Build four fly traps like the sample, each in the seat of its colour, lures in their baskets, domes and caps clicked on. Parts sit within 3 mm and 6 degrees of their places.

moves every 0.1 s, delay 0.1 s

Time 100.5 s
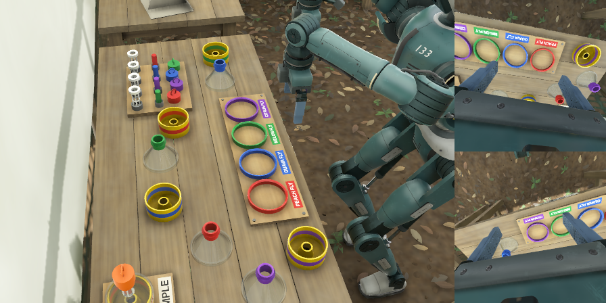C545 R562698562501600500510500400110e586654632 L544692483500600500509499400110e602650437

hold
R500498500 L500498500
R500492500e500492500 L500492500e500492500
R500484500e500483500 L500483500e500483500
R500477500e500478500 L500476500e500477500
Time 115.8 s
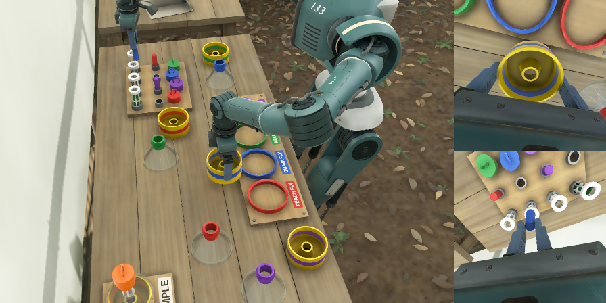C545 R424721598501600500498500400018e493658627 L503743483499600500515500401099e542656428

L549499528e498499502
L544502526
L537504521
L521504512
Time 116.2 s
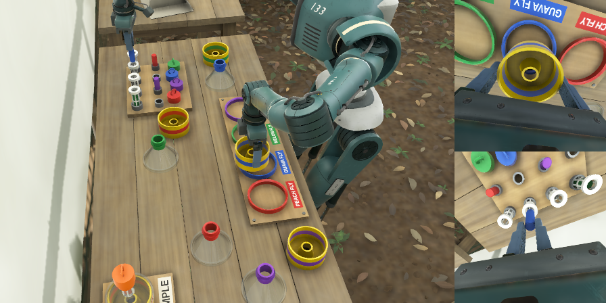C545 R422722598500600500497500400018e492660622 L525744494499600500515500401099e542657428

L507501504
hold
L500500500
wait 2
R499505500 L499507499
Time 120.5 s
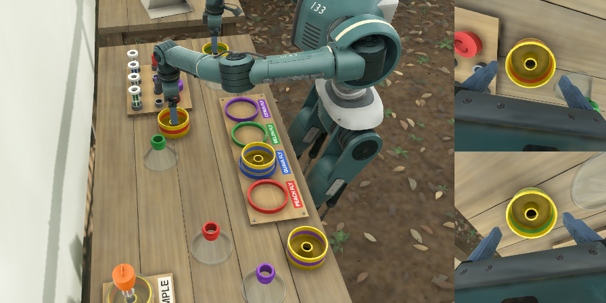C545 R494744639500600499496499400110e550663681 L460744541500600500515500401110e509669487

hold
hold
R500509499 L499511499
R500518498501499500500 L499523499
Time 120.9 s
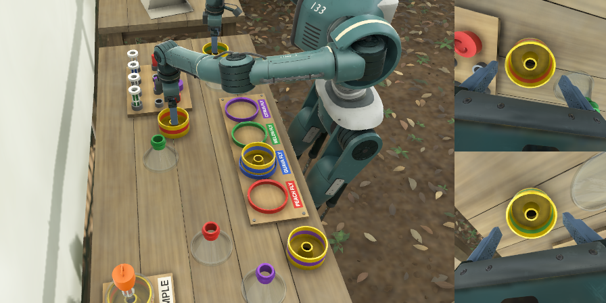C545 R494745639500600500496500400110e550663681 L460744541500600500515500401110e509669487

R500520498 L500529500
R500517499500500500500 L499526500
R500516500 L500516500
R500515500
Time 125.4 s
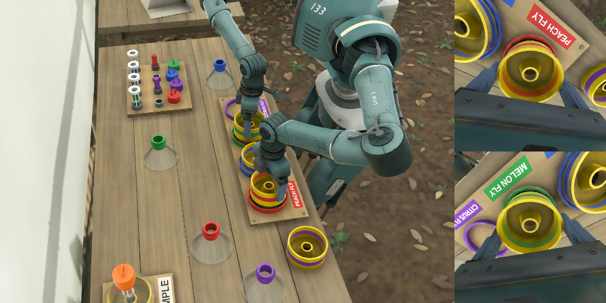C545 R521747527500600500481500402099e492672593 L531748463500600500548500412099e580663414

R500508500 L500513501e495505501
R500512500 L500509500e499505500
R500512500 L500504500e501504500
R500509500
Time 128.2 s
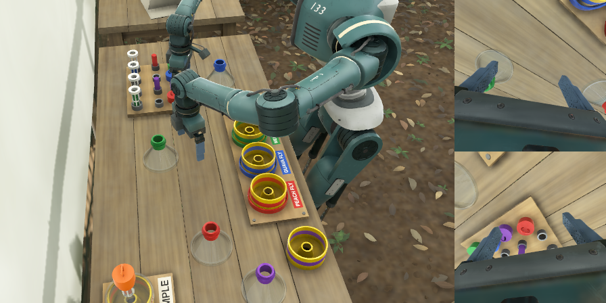C545 R465737567500600499481500402110e495663632 L475734492501600500548499412110e528660440

R457501530 L455499522
R459502529 L457501520
R464505525 L463504517
R475505517 L474504512
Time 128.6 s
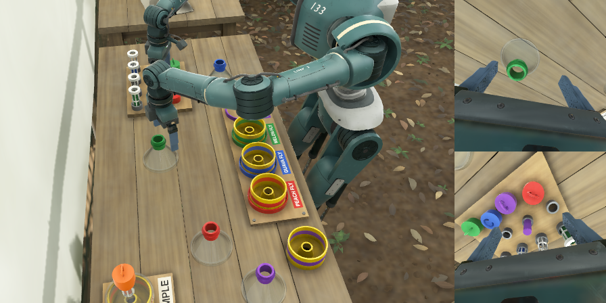C545 R446738581500600499481499402110e496665634 L455735503501600500548499412110e515664461

R489503508
L498501500
hold
hold
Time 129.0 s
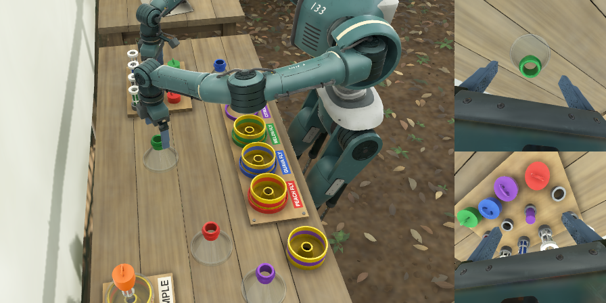C545 R443739583500600499481499402110e496666633 L452735504501600500548500412110e513665464

hold
R500511499501500500460 L499511499500500501460
R500520499501500500460 L499522499500500501460
R500517499500500500460 L500528499500500500460
R499506500500500500460 L500525500500500500464
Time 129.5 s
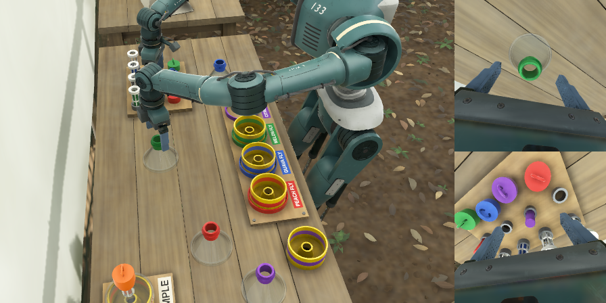C545 R443743583500600500481500402097e495668632 L452740504500600500548500412095e513667464

R500500500500500500460 L500516500
R501500500500500500460
R500500500500500500464
hold
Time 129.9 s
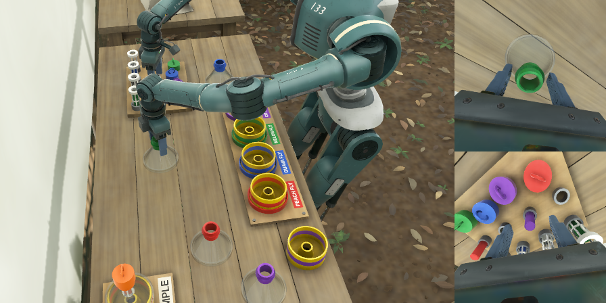C545 R443745583500600500481500402061e495668632 L452747503500600500548500412059e513671466

R500500500
hold
R500500500500500500482 L500500500500500500481
hold
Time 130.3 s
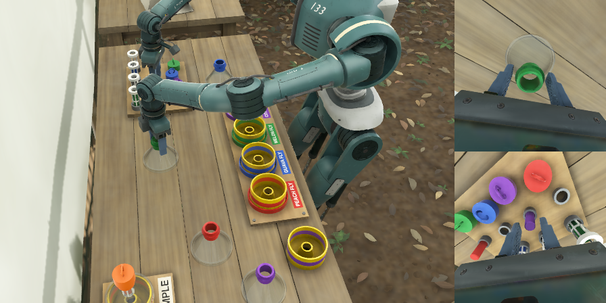C545 R443745583500600500481500402034e495668632 L452747504500600500548500412059e513671466

hold
hold
hold
hold
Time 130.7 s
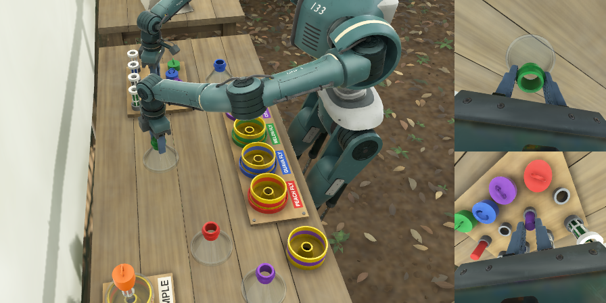C545 R443745583500600500481500402018e495668632 L452747504500600500548500412044e513671466

R500498500 L500499500500500500494
R500492500 L500496500
R500483500 L502491501e499492498
R500474500 L514482506e503484488
R498469500e501482504 L528476510
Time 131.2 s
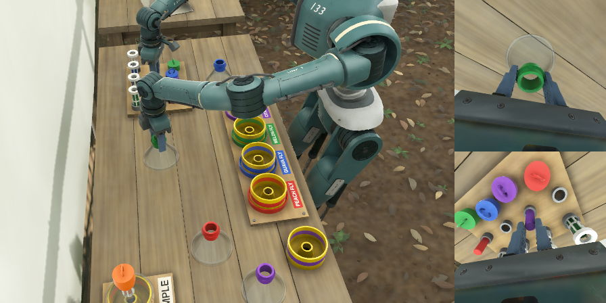C545 R443740583500600500481500402018e495667632 L452745504499600500548500412044e513670465

R495466499 L541474514
R491468498 L547477516
R485472497 L550480518
R480476497 L550482518
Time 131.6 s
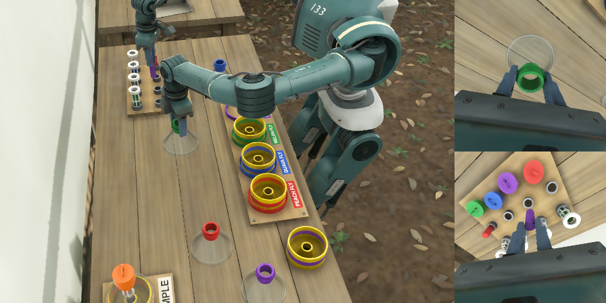C545 R440727583500600500481500402018e495660632 L470734510499600500548500412044e517661455

R474482495 L551483518
R471491495 L551484518
R473501495 L552486519e504489495
R478506497 L552488519e501488501
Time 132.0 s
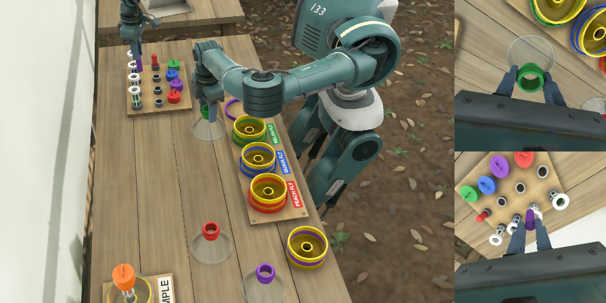C545 R429721581500600500481500402018e492658622 L492727517499600500548500412044e521656450

R487506498 L552491519500500499500e499491503
L552496519e496495507
L545503517
L535510513
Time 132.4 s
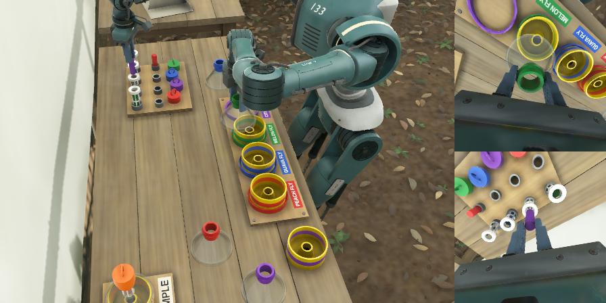C545 R424722580500600500481500402018e491660614 L516725525499600499548500412044e520652452

L520510507
hold
hold
hold
R500504501 L499506499500500500490
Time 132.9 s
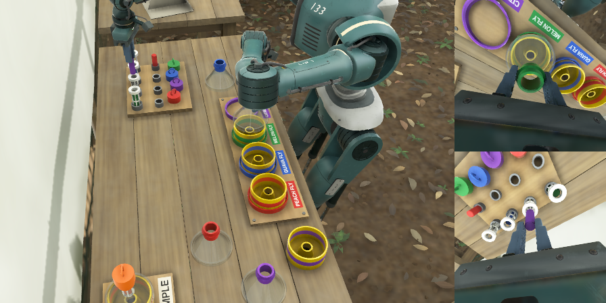C545 R424722580500600500481500402018e491660614 L521727527500600500548500412044e518654454

R499510500 L498512498
R499515500 L498515498
R500518500 L499514499
R500523500 L501514500
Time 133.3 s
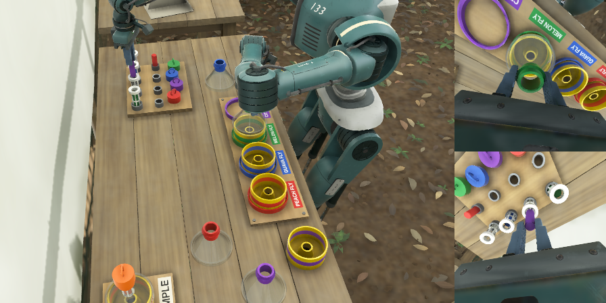C545 R424726580500600500481500402018e491662613 L520731526500600500548500412044e518656454

R500526500 L501514500
R500524499 L500516500
R499520500 L500519500
R498512500 L500518500500500499500
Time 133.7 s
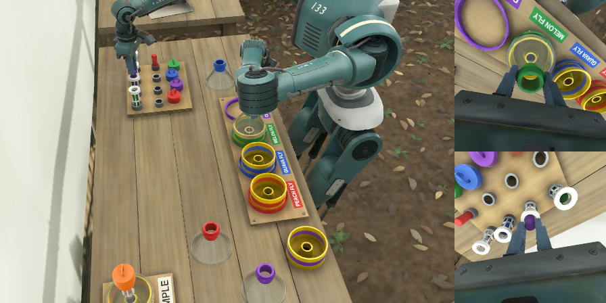C545 R424737580500600500481500402018e491669611 L520735526499600500549501413044e518659454

L500514499
L500506499
L501498500
L501497500
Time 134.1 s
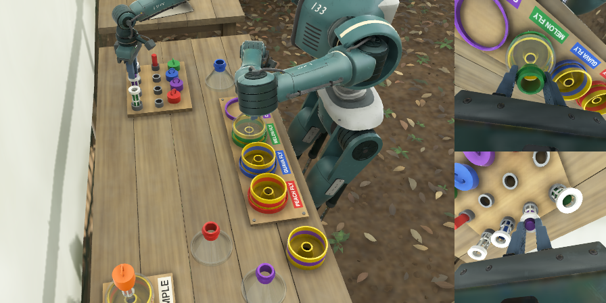C545 R424739580500600500481500402018e491669611 L520735526499600500549500413043e518659454

L500497500
L500498500
hold
hold
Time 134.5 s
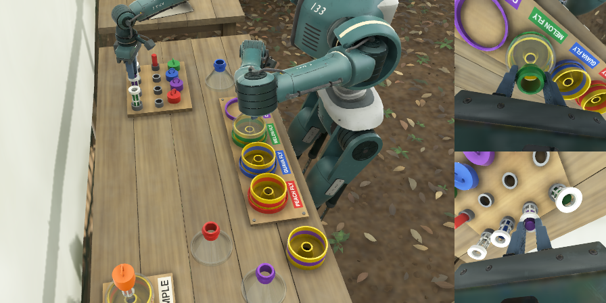C545 R424739580500600500481500402018e491669611 L521734526500600500549500413043e518659454

hold
R501500500500500500540 L500499500500500500515
R501499500500500500540
R500499500500500500539 L500498500
R501498501 L500497500
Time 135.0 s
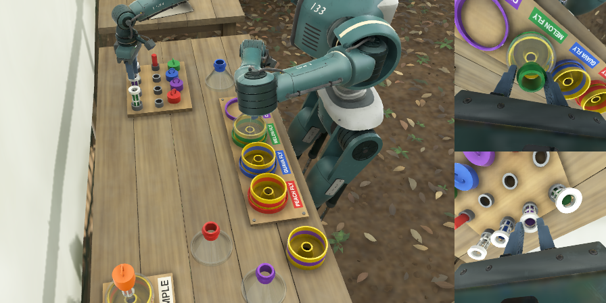C545 R424738580500600500481500402033e491669611 L520734526500600500549500413057e518658454

R507495502 L500487500
R514491505 L500477498
R524490508 L497469487e512478485
R533491510 L495467473
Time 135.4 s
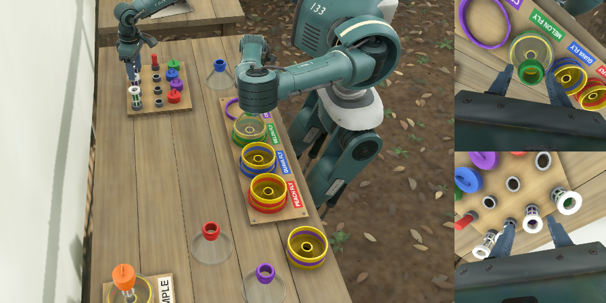C545 R427736581500600500481500402059e491667617 L520728526500600500549500413058e519655453

R538492511 L492473460
R538494511 L491483452
R537495511 L490490450
R538496511 L490493449
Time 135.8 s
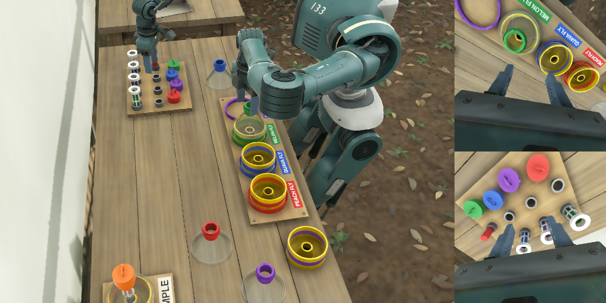C545 R442733586499600500481500402059e496662635 L517717511500600500549500413058e531649438

R538497512 L490496448
R538498511 L490498447
R538499511e517495526 L490499448e540505479
R538499512e517495525 L490500448e538503483
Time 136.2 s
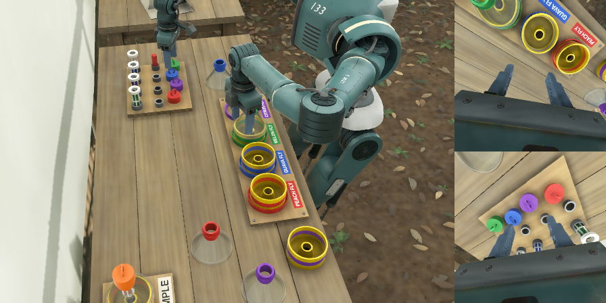C545 R459731590500600500481500402059e503660648 L512715489500600500549500413058e549652424

R538499512e518497523 L490501449
R538501512500500500500 L490503449
R538502511 L490504448
R538502511 L490504448
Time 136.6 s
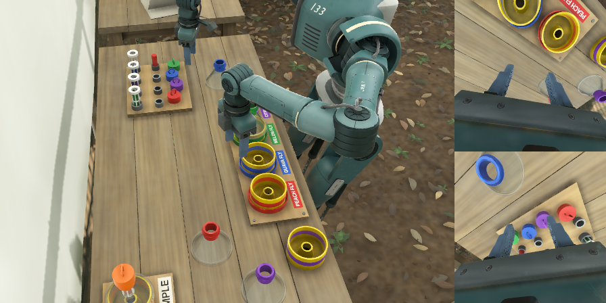C545 R475731595499600500481500402059e511659658 L508716467500600500549500413058e564654418

R538504512 L490505448
R536506512 L490507450
R532510510 L491509455
R525512507 L493510464
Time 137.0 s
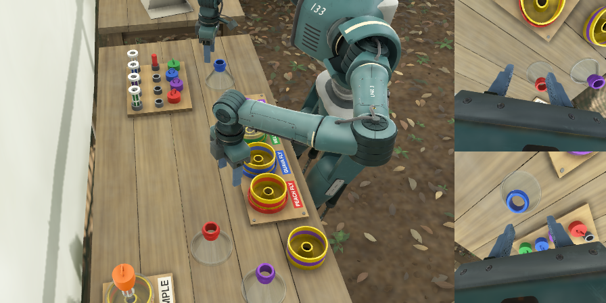C545 R491732599499600500481500402059e520661666 L503718445500600500549500413058e572657416

R514509504 L496507479
L499503493
hold
hold
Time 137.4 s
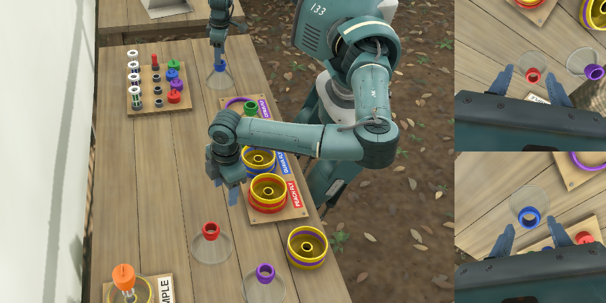C545 R498736601500600500481500402059e524662669 L501721435500600500548500413058e573658415

hold
R500511500
R501522501e496504497
R501527501
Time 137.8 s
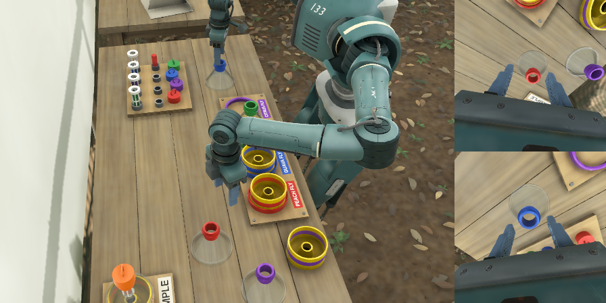C545 R498737601500600500481500402059e524663669 L501721435500600500549500413058e573658415

R500524500
R501515500
hold
R500500500
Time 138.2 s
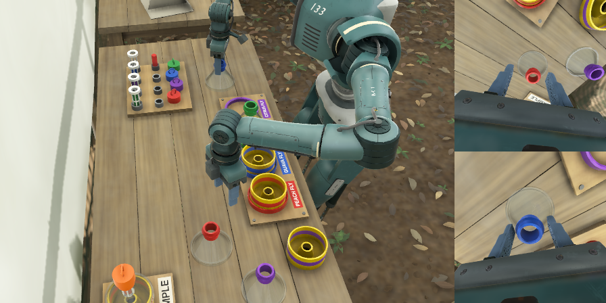C545 R499747601500600500481500402059e522665667 L501721435500600500549500413058e573658415

R500500500
R500500500500500500481
hold
hold
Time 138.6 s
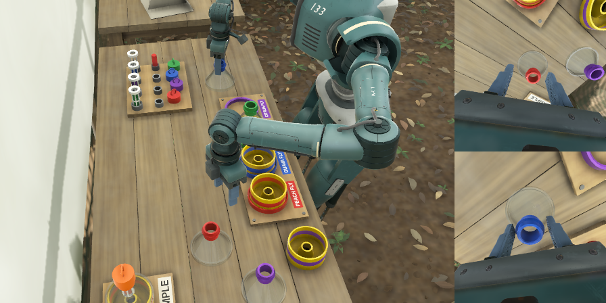C545 R499747601500600500481500402052e522665667 L501721435500600500549500413058e573658415

hold
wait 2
R500498500500500500492
R500487498
R501473494
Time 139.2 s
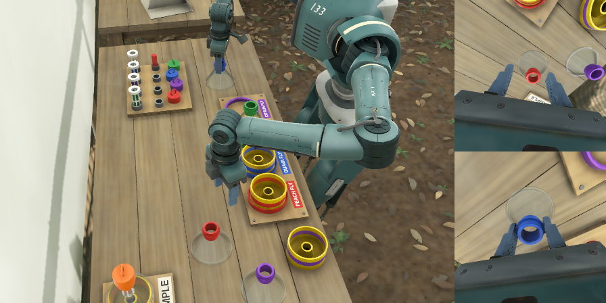C545 R499746601500600500481500402045e522665667 L501721435500600500549500413058e573658415

R504462485
R507458475
R510459466e477481481
R511463461
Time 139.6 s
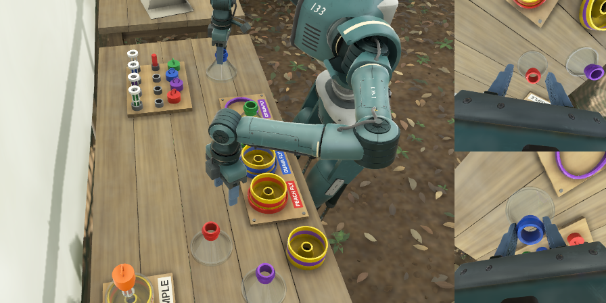C545 R501730594500600500481500402045e520661666 L501721435500600500549500413058e573658415

R512467458
R513470456
R513473454
R514475452499500500500e474483454
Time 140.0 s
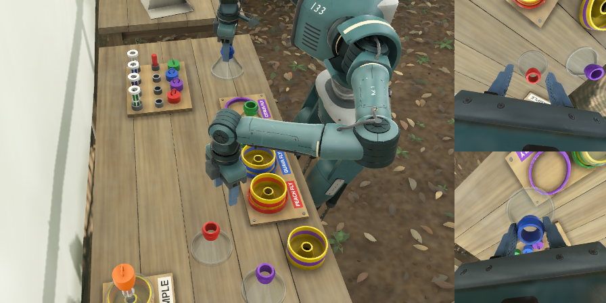C545 R505716576500600501481501402045e507653652 L501721435500600500549500413058e573658415

R514478451e478480451
R515480451
R515482450
R515484450499500499500
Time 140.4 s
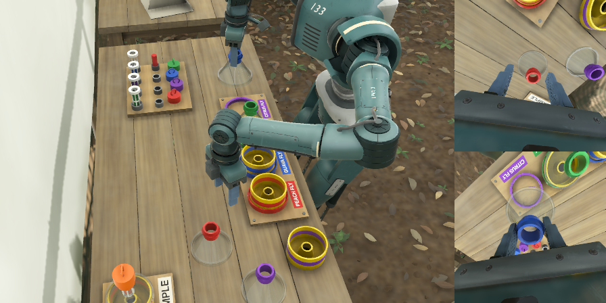C545 R511707555499600501481501402045e496645630 L501721435500600500549500413058e573658415

R515487449
R515491449
R515494448e502493445
R515497448e506494446
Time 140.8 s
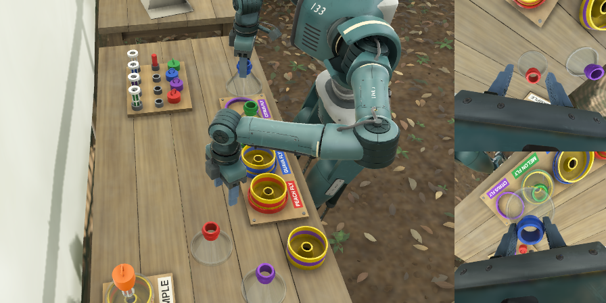C545 R517702534500600501481501402045e493642607 L501721435500600499549500413058e573658415

R515502449
R515508449
R513516451
R512524455
